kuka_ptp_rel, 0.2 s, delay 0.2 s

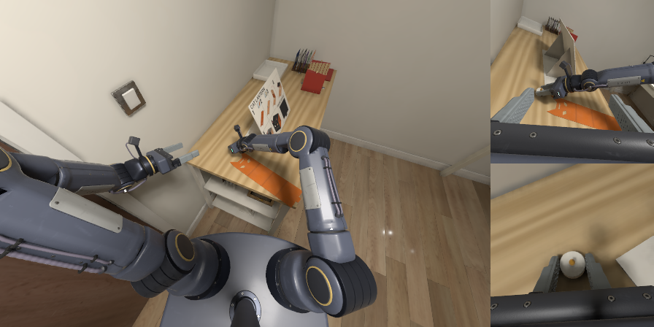R joints -14 78 10 65 133 -6 8, 663 135 22, 50 49 -72, 70 -71 0, 37. L joints 33 7 -10 131 81 64 52, 414 258 273, 74 -63 -24, -53 -77 35, 110. Torso joints 516. Base. Camera 45 8 739, 57 5 -82, 9 -100 0

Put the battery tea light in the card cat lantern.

R: PTP_REL {A1 -0.47, A2 -3.38, A3 -0.87, A4 3.70, A5 0.05, A6 0.53, A7 1.19}
R: GRIP(33.2)
L: PTP_REL {A1 0.01, A2 -0.03, A3 -0.01, A4 0.05, A5 0.00, A6 0.01, A7 -0.03}
